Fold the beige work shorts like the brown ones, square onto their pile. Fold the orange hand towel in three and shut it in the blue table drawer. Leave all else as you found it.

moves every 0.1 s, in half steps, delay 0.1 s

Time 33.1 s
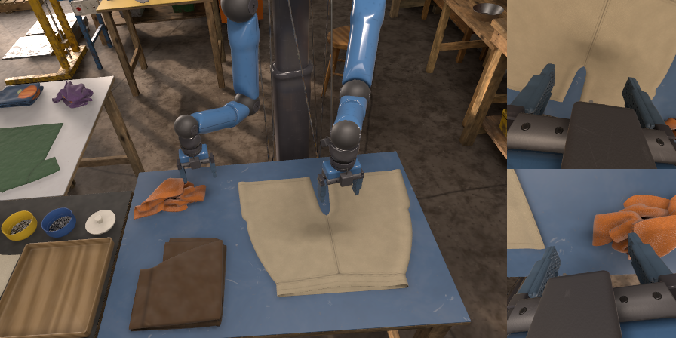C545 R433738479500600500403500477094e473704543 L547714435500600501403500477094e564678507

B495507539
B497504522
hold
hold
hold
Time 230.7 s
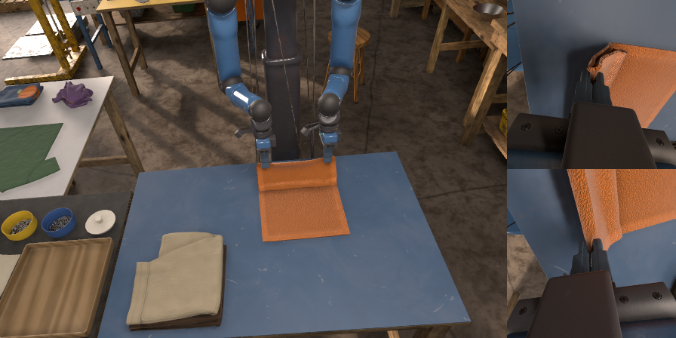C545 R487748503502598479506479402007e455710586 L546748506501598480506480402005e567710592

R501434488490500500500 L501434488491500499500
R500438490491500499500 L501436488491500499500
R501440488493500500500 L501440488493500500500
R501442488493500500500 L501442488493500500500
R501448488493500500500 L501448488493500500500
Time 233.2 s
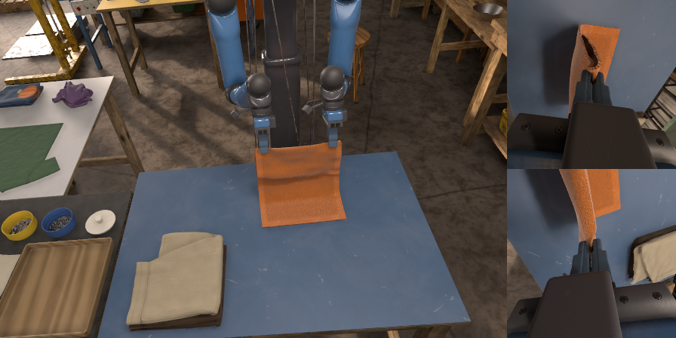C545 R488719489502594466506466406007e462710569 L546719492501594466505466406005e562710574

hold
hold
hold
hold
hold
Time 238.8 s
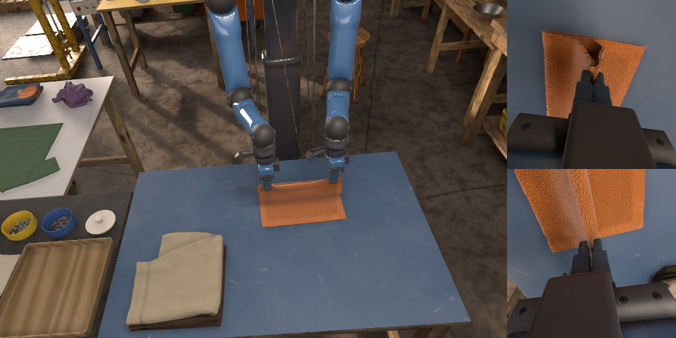C545 R489749472500600495505495400007e467706551 L547750477500600495505495400005e560706557

R502536451514500500500 L502538451512500501500
R503534453514500500500 L503536453512500501500
R502530458512500501500 L502530458512500501500
R501526462509500501500 L501526462512500501500
R502522465509500501500 L504522466512500501500
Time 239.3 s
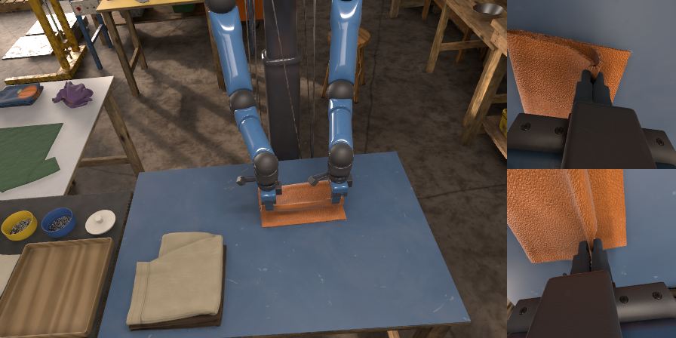C545 R490760459499600508505508400007e470696532 L548760464499600507506507400005e559697539

R501520470510500500500 L503518471512500501500
R502516475509500501500 L501516474507500500500
R501514481506500502500 L501514481504500501500
L501508491
hold
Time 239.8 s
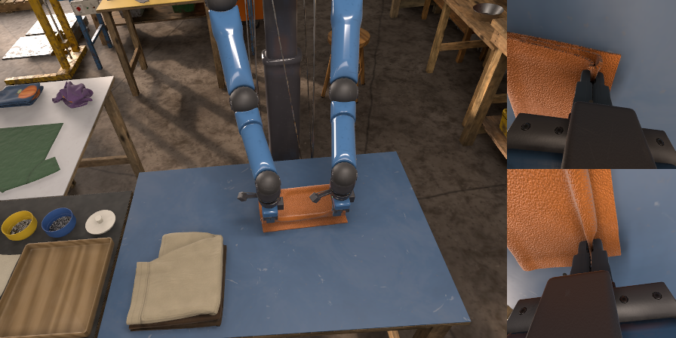C545 R490765451498599516505517402007e473682515 L548765455499599516505516401005e558685522

R501500503
hold
hold
R500500500499500497509 L500500500500500500511
R500498500499500497523 L501498498500502500525
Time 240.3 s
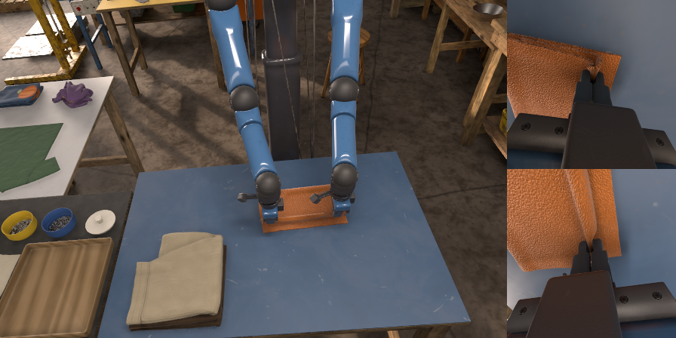C545 R490765451499599516505516401007e473682515 L548765456499599516505516401005e558685522

R498496499498500499500 L499496497498502499500
R499494494496500499519 L501494496497500498529
R501492491493500500500 L500494493494500498500
R501492488490500500500 L501492488491500499500
R500496486491500499500 L501494484490500500500
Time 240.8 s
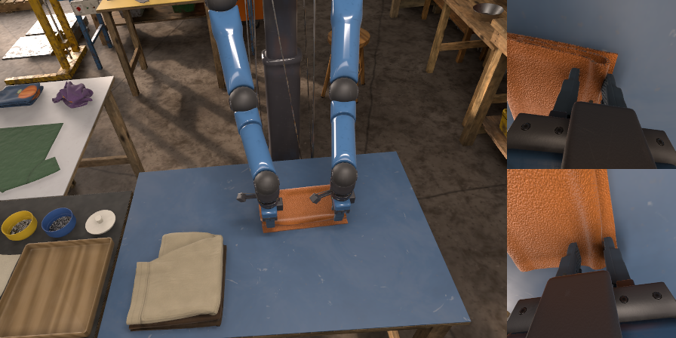C545 R490764450500599513505513401034e473684517 L548765454500599513505513401034e558686523

R501498481491500499500 L501496481490500500500
R501500474490500500500 L501500477491500499500
R502502472490500500500 L502504472491500499500
R502504472491500499500 L500504471490500500500
R501504477491500499500 L501504477492500502500
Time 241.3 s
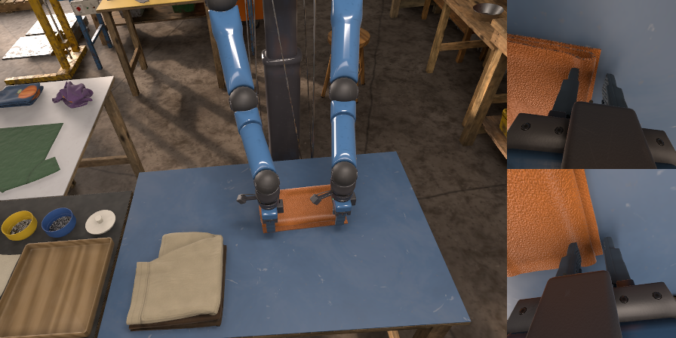C545 R491764443500600503505503400034e473683516 L549764448500600503505503400034e558685522

R501496481493500500500 L502496482493500500500
R501486488494500501503 L501484488494500498503
R501470498493500500500 L498472499493500500500
R500460507491500499506 L498460506491500499506
R498450513491500499500 L500450514491500499500
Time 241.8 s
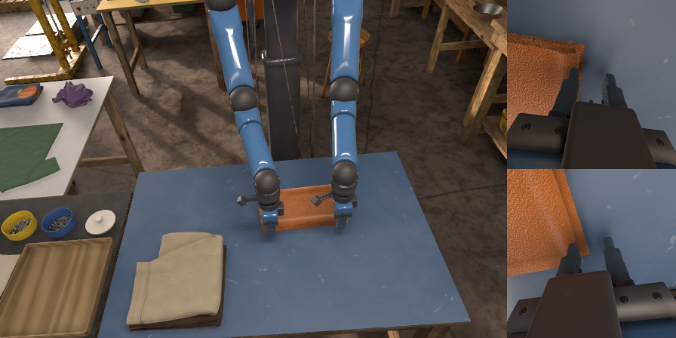C545 R491762439500600497505497400037e473684517 L549762444500600497505497400034e558686524

R499444519491500499505 L500444517491500499509
R499448526491500499500 L500448524491500499500
R500458529493500500500 L497456529493500500500
R499474519 L498476521
L500492507
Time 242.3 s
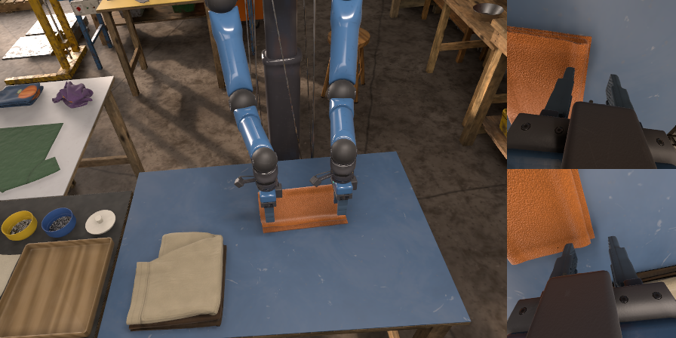C545 R491747446501599488505488401045e470695530 L548747450501599488505488401045e559696536

R500500500500500500500 L500500500500500500500
R500502500
hold
R499502504 L501502506
R498512528502500501500 L499512523503500499500
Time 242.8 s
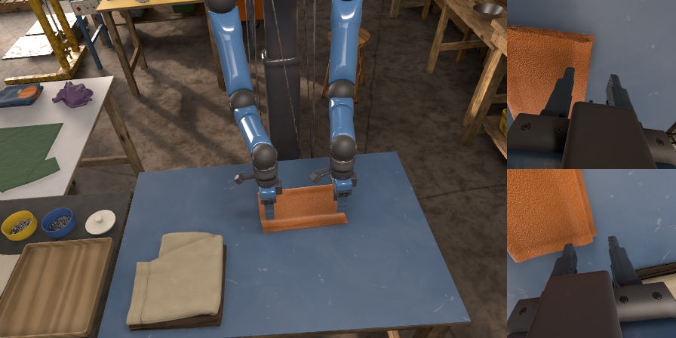C545 R491747446501599488505488401045e470695530 L548747450501599488505488401045e559696536

R498526549506500502500 L498526542504498501500
R496534555506500502500 L499532548506498502500
R497534551506500502500 L498534545507500500500
R498538545509500501500 L496538541507500500500
R499540538510500500500 L497540537509500501500
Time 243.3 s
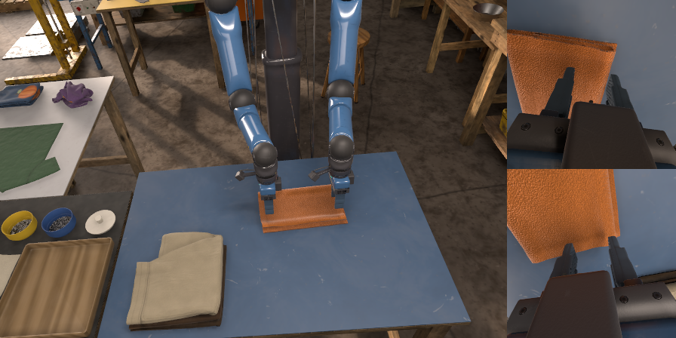C545 R490754457500600492505492400045e469700539 L548754460501600493506492400045e559700543

R499542530510500500500 L499542530509500501500
R499540523507500500500 L499540523509500501500
R499536516504500501500 L499536519
R499528512 L500528510
R501516506 L499516504
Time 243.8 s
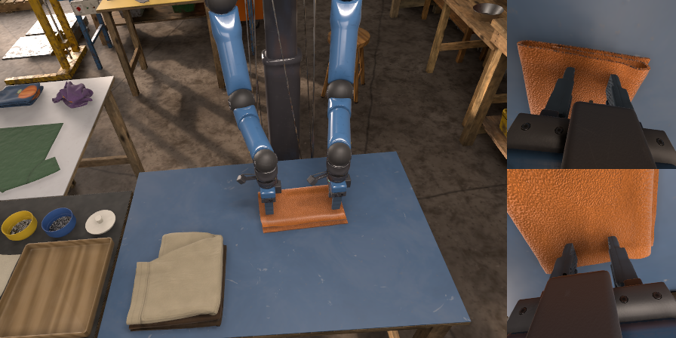C545 R489766465500600500505500400045e468702542 L548766468500600500506500400045e560702547

hold
hold
hold
L500500500
R500502500 L500502500
R500504500
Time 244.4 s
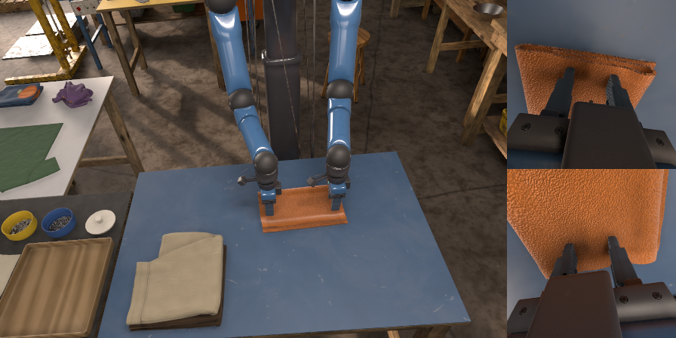C545 R490767465500600500505500400045e468702542 L548767468500600500506500400045e560702547

R500504500
R500504500
R500504500 L500502500
R500504500
hold
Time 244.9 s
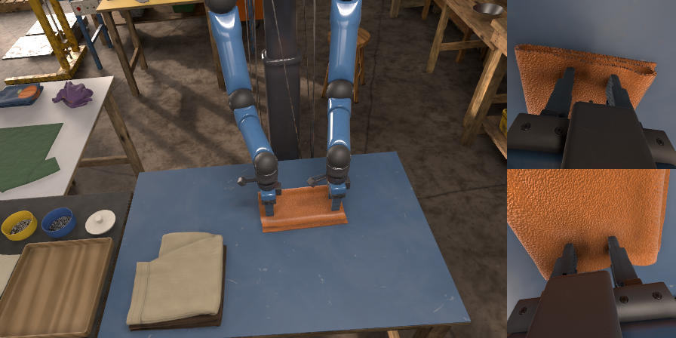C545 R490768465500600500505500400045e468702542 L548767468500600500506500400045e560702547

R499504504 L499502504
R499504512 L499502512
R499504523 L500502522
R497504532 L499502530
R498504542 L496502541
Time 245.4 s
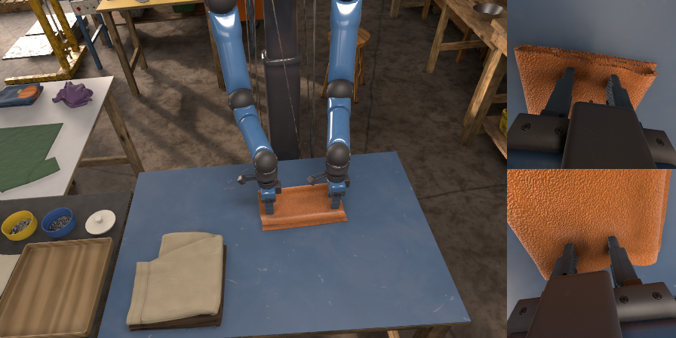C545 R489768468500600499505499400045e468703544 L548768471500600499506499400045e560703550

R497502551 L498502549
R496504555 L497502554
R496504555 L497502554
R496504555 L497504554
R496504555 L497504554
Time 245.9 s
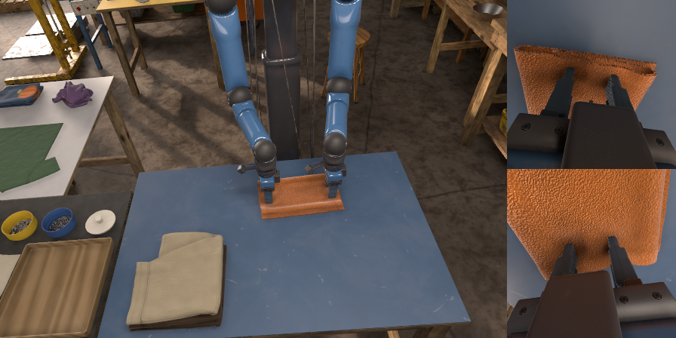C545 R489768481500600499505499400045e465707557 L547768485500600499506499400045e561708562

R496504555 L497502554
R495504557 L497502554
R496504553 L497504551
R497504547 L498504545
R499504538 L498502535
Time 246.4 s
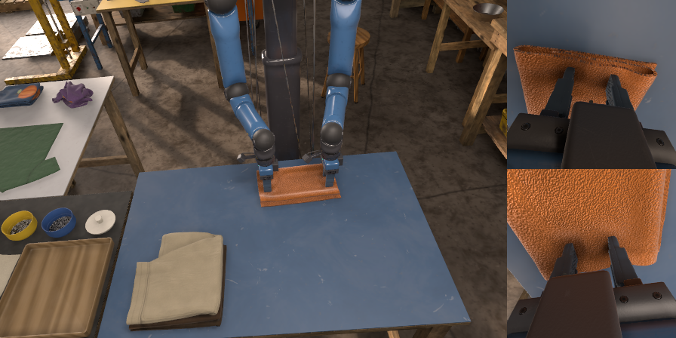C545 R488768495500600499505499400045e461710570 L546768498500600499506499400045e563710576

R498504528 L499504526
R499504516 L500504517
R499504509
hold
hold
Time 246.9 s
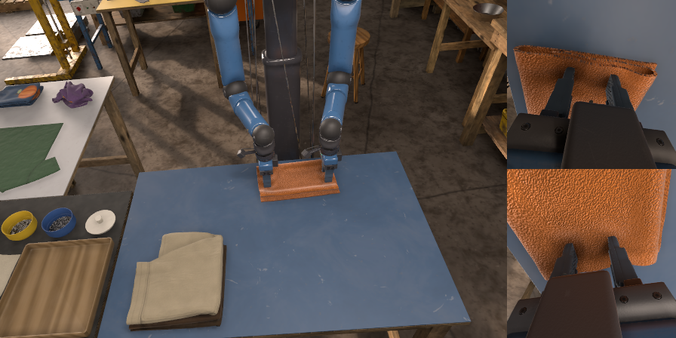C545 R488768500500600499505499400045e460711575 L546768503500600499506499400045e564711581

R499490502497500501500 L499490502497502498500
R499476504491500499503 L498476503489502498500
R499470504479500498500 L499470504479500498500
R498470506472500498504 L500468507472500498503
R499470512470500499500 L500468510470500499500
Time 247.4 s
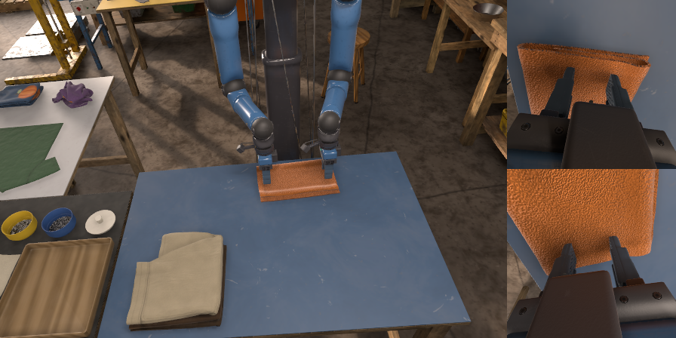C545 R488762501501599486505486401049e457711583 L546762504501599486505486401045e567711589

R499470512468500497500 L499470512467500499505
R499470512468500497500 L498470513467500499500
R500472514470500499500 L498472513470500499500
R500482510481500499500 L500482507
L501494503496500499500
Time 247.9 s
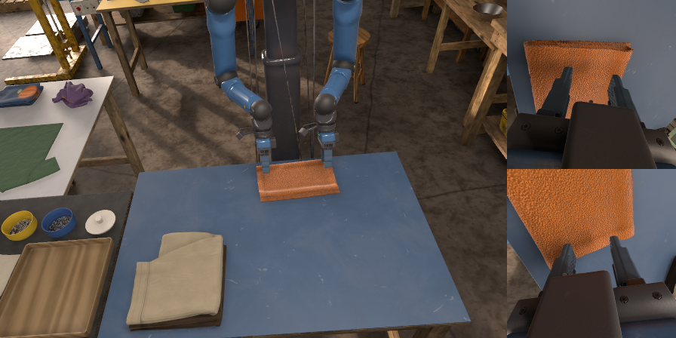C545 R488755504502592461505461408049e449709596 L545755507502592461505461408050e572709604

hold
R499502497 L499502497
hold
hold
B497500500
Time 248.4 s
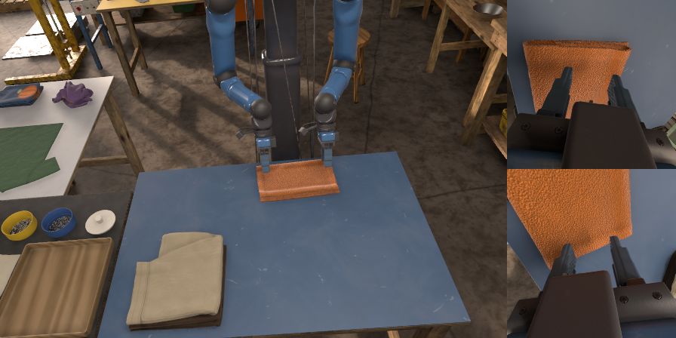C545 R488755504502592460505460408049e448708597 L545755507503592460505460408050e573708605

B487500500
B474500500
B461500500
B451500500
B443499500
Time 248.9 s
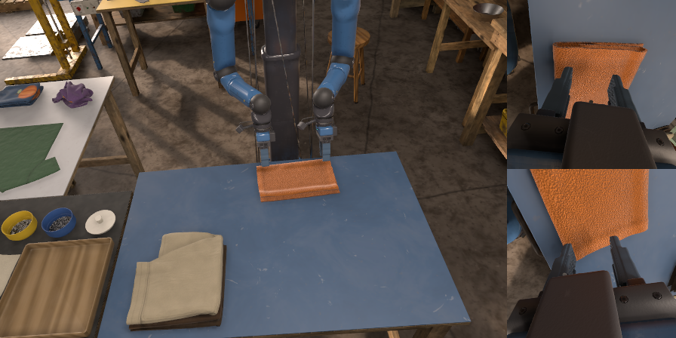C545 R487755519502592461505461408049e447709613 L545755522503592461505461408050e572708620

B440499500
B440500501
B443500501
B448500500
B456499500
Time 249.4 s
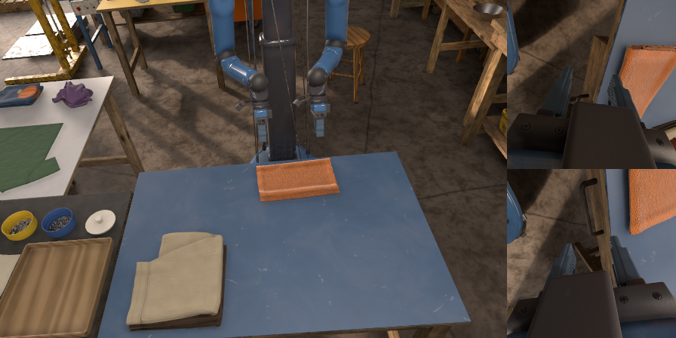C545 R485755550502592460505460408049e446708640 L543755553503592460505460408050e570708647

B466500500
B479500500
B492500500
hold
hold
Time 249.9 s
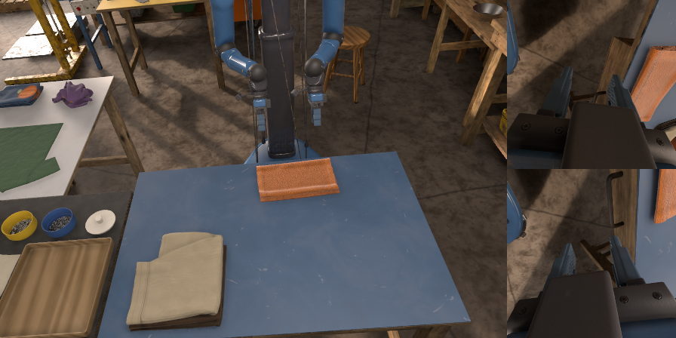C545 R484754564502592460505460409049e445708656 L542754567503592460505460409050e569708663

hold
hold
hold
hold
hold
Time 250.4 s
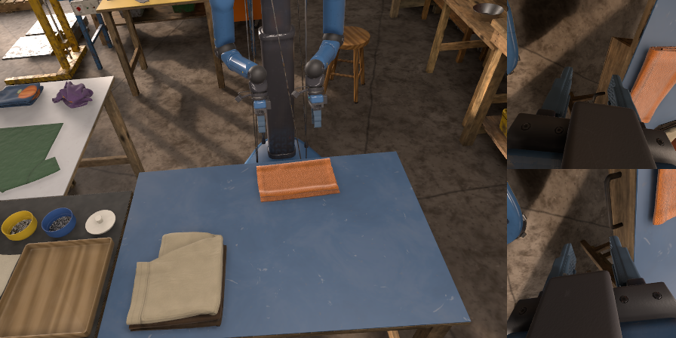C545 R484755563502592460505460408049e445708655 L542755566503592460505460408050e569708663

hold
hold
R500518493487500498500
R501536488474500499496
R501544488470500499500
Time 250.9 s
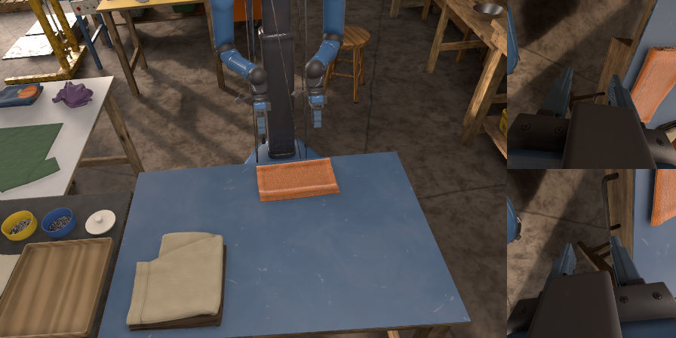C545 R484758561503589454505454411049e444708657 L542755565503592460505460408050e569708663

R501544484468500497493
R500544478468502497500
R502544475468502497500
R501546474471500500500
R501546474474498499500
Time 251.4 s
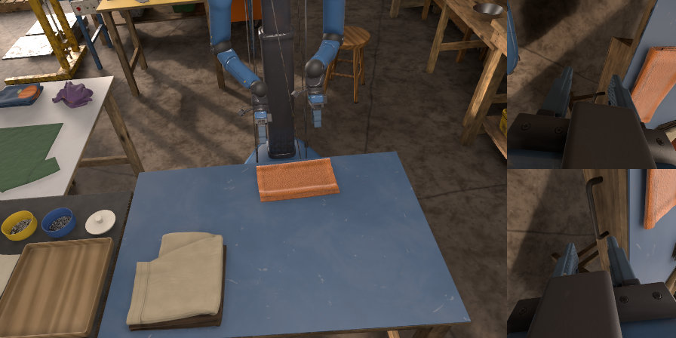C545 R484770556503572430503430428042e439707660 L542755565503592460505460408050e569708663

R501546470475500498500
R503546468475500498500
R501544467477500499500
R501540467478500500500
R502528475486500500500
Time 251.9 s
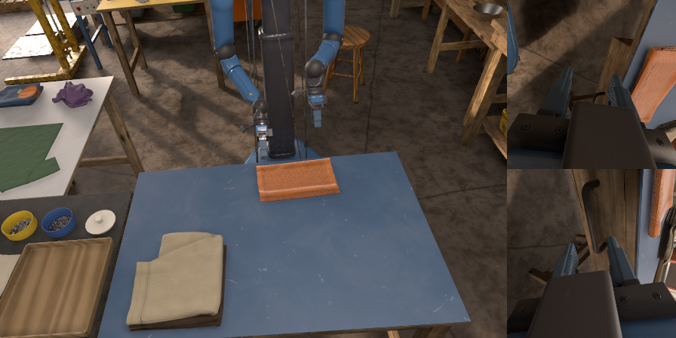C545 R485783547504554416503416446042e444709654 L542755565503592460505460408050e569708663

hold
hold
hold
hold
hold
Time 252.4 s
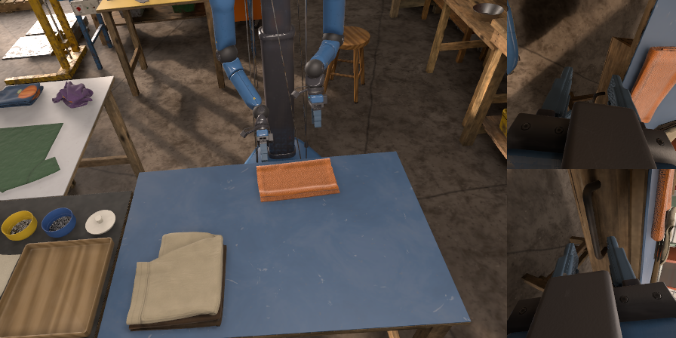C545 R485785545504550414503413450042e446710650 L542755565503592460505460408050e569708663

R504508483500500500495
R505516467500500500492
R505516465
R503516471
R502514472
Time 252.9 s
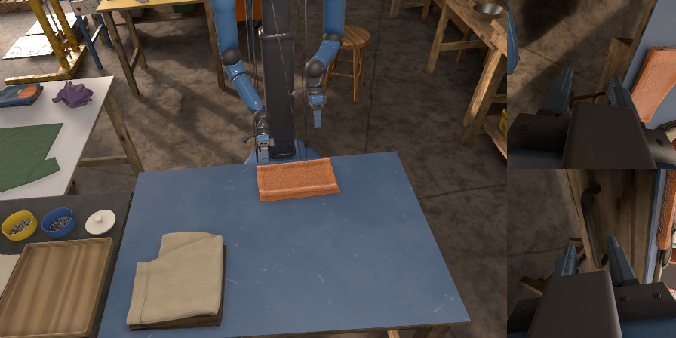C545 R486788538504550414503413450040e450710645 L542755565503592460505460408050e569708663

R501514474
R501512481
R501508488
R500504493
hold
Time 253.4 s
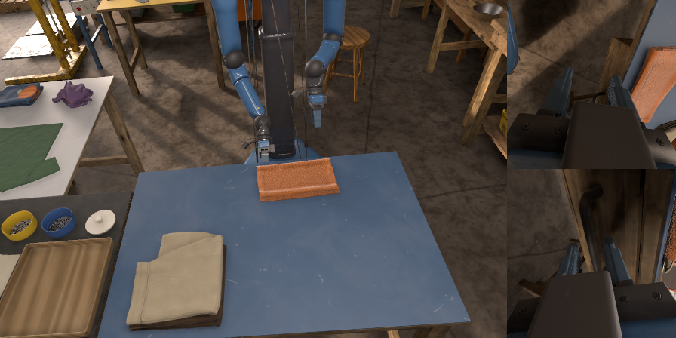C545 R486791533504550414503413450034e454711638 L542755565503592460505460408050e569708663

hold
R501500503500500500466
hold
R500500500
hold
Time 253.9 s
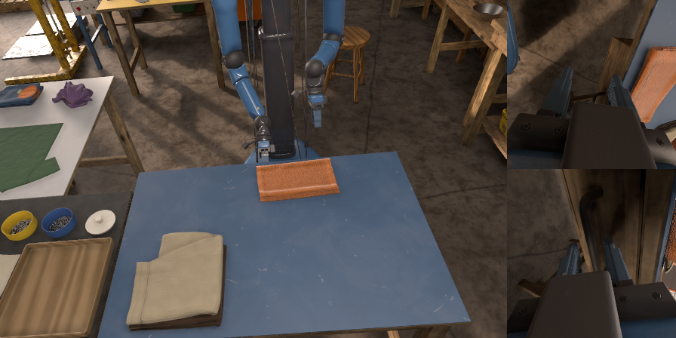C545 R486792533504550414503413450034e454711637 L542755565503592460505460408050e569708663

hold
hold
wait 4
R499504504501500498500
R499504509
R499504516
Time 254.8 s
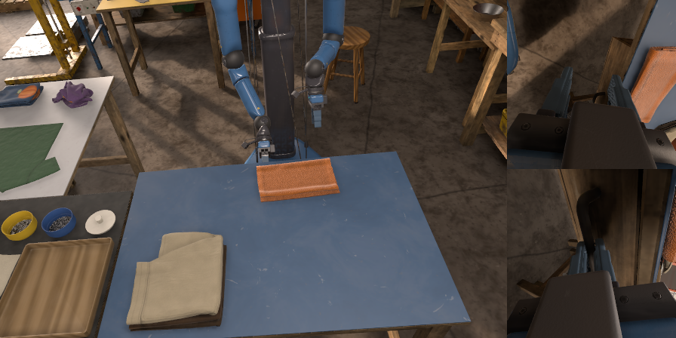C545 R486791533504550413503413450012e455711637 L542755565503592460505460408050e569708663

R499504523
R499504530
R498504535
R497504539
R497504544
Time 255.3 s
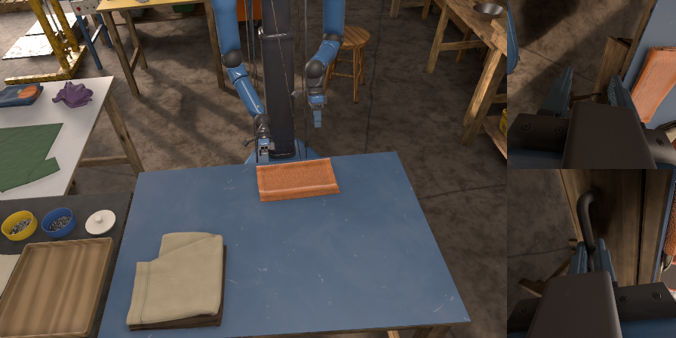C545 R486791537504549413503413451012e453711640 L542755565503592460505460408050e569708663

R497504547
R497504547
R497504547
R497504547
R497504547
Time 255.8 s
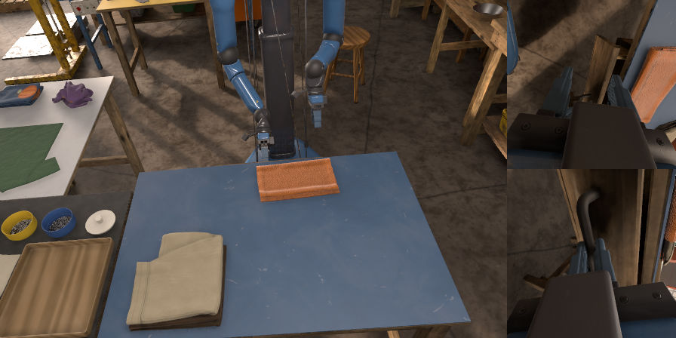C545 R486791547504549413503413451012e448710647 L542755565503592460505460408050e569708663

R497504547
R497504547
R497504547
R498504542
R499504538
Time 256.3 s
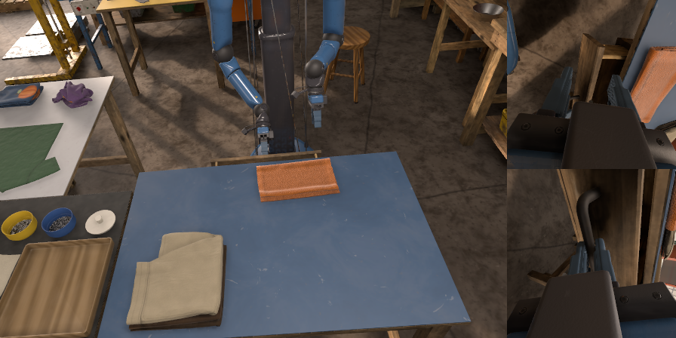C545 R485791558504549413503413451012e441709651 L542755565503592460505460408050e569708663

R497504532
R499504526
R499504519
hold
hold
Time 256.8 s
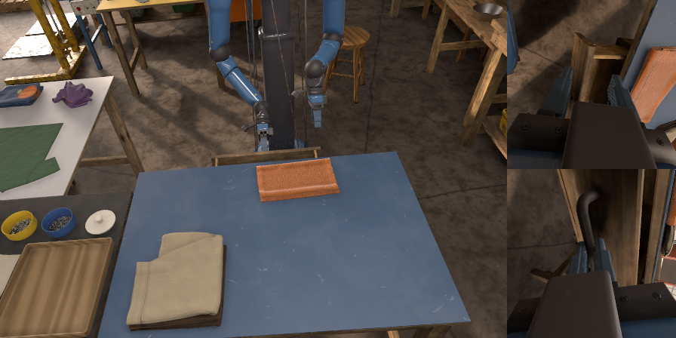C545 R485791562504549413503413451012e438708652 L542755565503592460505460408050e569708663

hold
B499500500
B498500500
B497500500
B496500500
B494500500
B492500500
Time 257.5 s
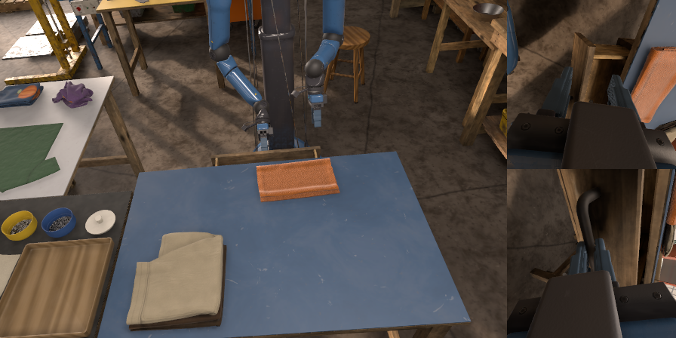C545 R485791563504549413503413451012e438708654 L542755567503592460505460408050e569708665

B491500500
B490500500
B489500500
B487501500
B486501500
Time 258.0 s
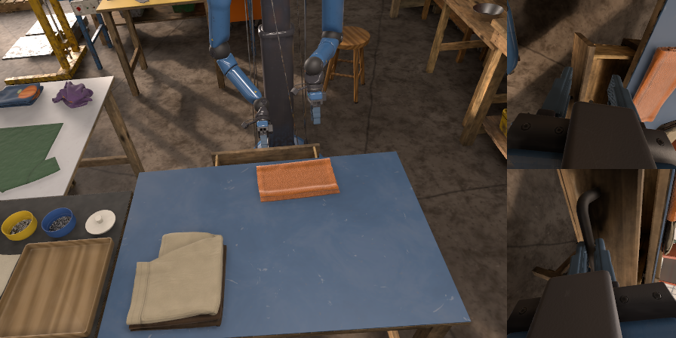C545 R485791568504549413503413451012e438708658 L542755572503592460505460408050e569708669

B486500500
B485500500
B485500499
B484500499
B484500500
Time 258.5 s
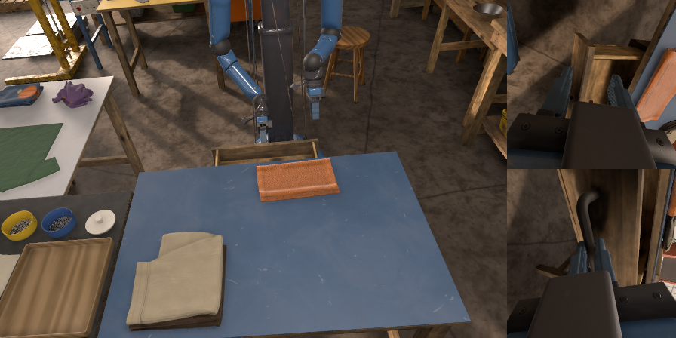C545 R484791576504549413503413451012e438708666 L541755580503592460505460408050e569708677

B484501500
B484500500
B484500500
B484500500
B484501500
